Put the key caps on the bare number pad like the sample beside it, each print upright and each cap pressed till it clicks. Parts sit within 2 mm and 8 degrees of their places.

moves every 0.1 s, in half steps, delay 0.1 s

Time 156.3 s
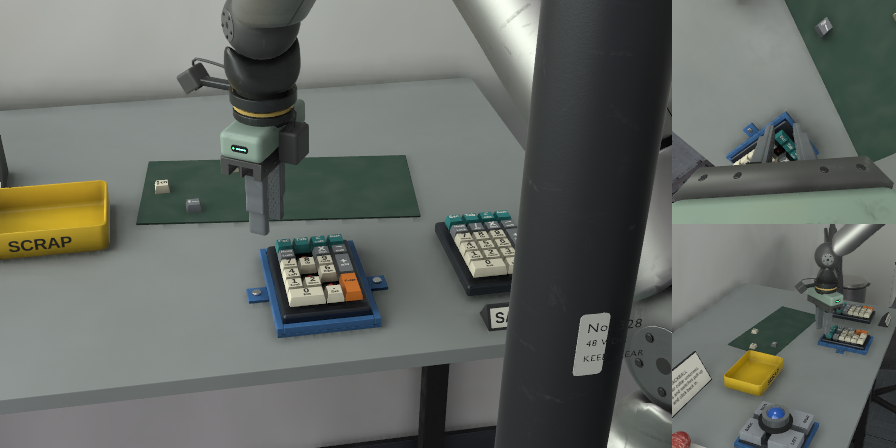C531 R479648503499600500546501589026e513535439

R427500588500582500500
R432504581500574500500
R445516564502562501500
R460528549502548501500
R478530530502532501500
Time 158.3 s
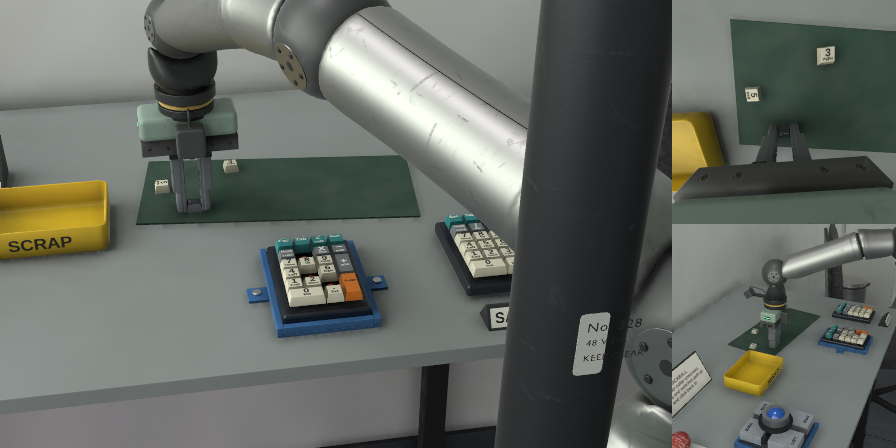C531 R457659529500600500598500521017e500576453

hold
R500500500500500500495
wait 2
R500492500500498500500
R501482498500492500500
R508468490500478500500
R519462479498460499500
R537460461498442499500
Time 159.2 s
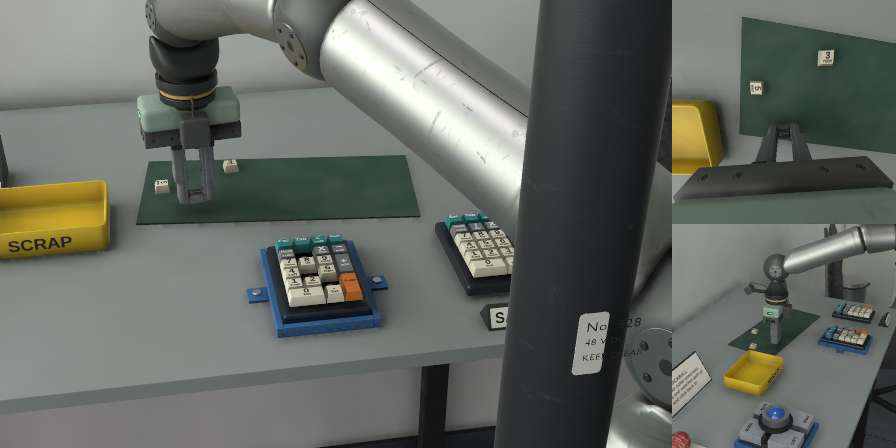C531 R459654528500600500595500532018e501571452

R553466446500426500500
R564478428500414500500
R574492419500408500500
R578498415498408499500e554410467
R578500416498410499500e555424470
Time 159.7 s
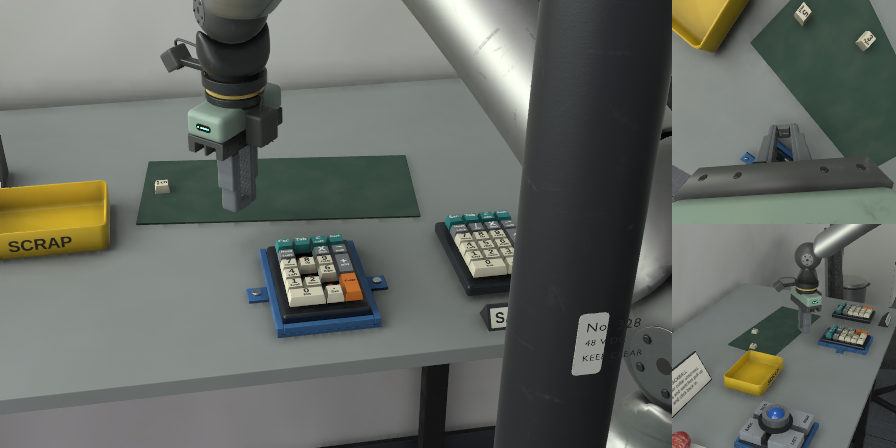C531 R475648510499600501545500589018e510543444

R570504424500420500500
R561504438500434500500
R542504454498452499500
R526508472498472499500
R512512485498486499500
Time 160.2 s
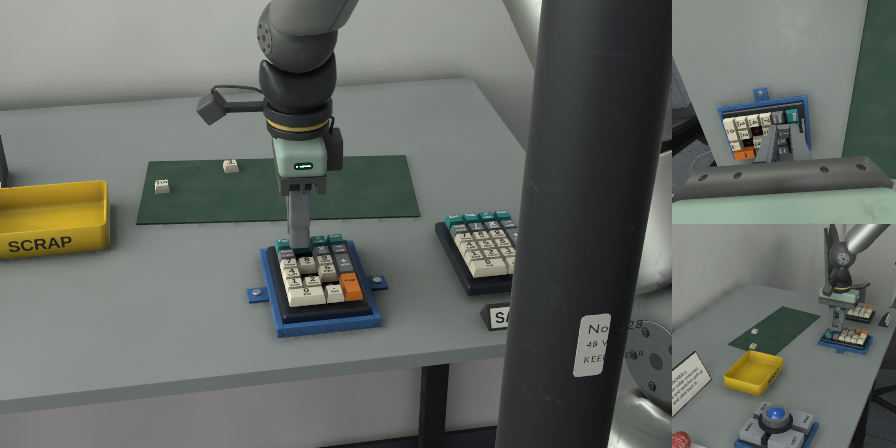C531 R491649493499600500485500599018e523527438

R503512497
R499512502
R500508500
hold
hold
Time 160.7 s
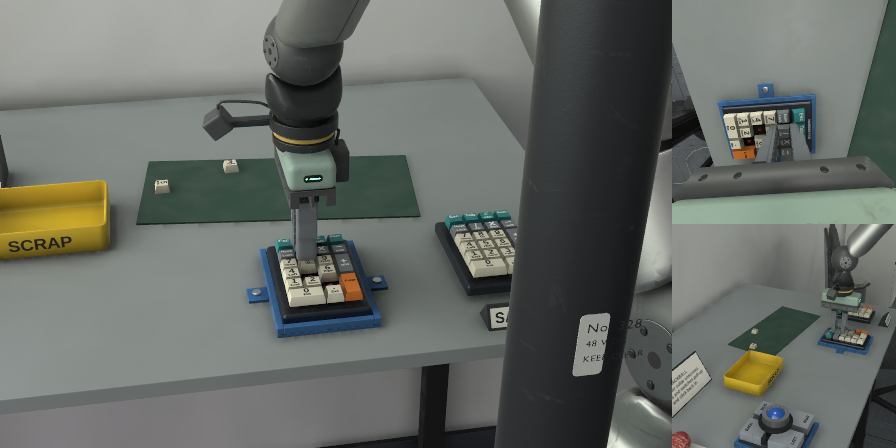C531 R492651492499600499481501598018e524527439

hold
hold
hold
R500502500500500500510
R500502500500500500504
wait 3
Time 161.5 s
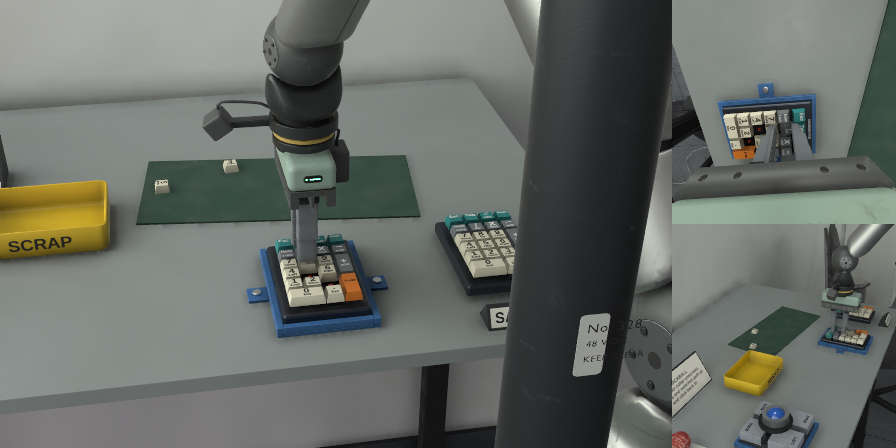C531 R492651492499600499481500598022e524527438

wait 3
R501500498
R501500496
R501500496
R500500496
R500500494
R500500494
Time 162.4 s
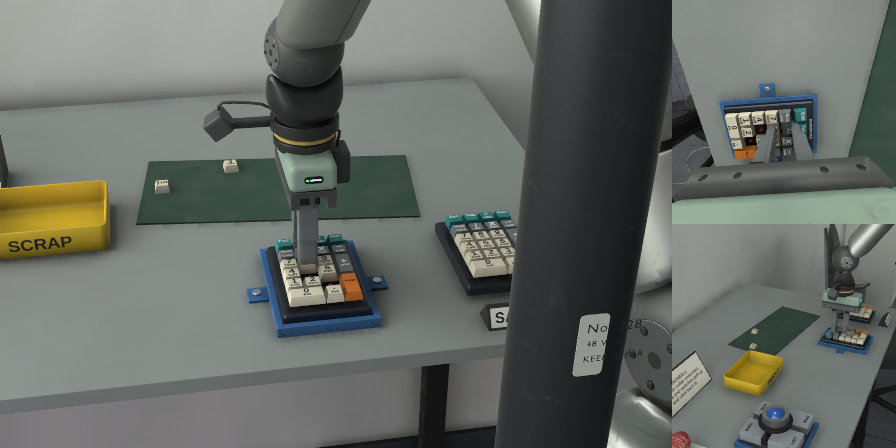C531 R492651492499600500481500598022e524527438

R500502496
R500502496
R500502494
R502502494
R501502496
